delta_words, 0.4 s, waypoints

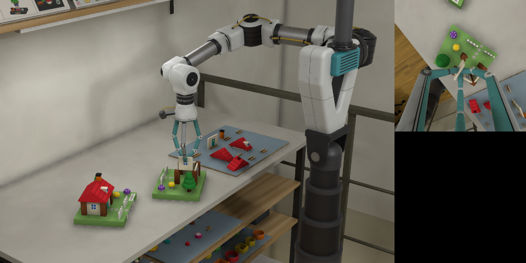R -38 882 1964, 0 100 0, 13 0 99, 1, tips 0 -10 199, 4 4 199, -5 4 199. Base. Camera 1001, 0 37 93, 100 0 0

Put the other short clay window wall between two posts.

R down 9 near 1 open 5t500513495i485489492m515491493 B500500500
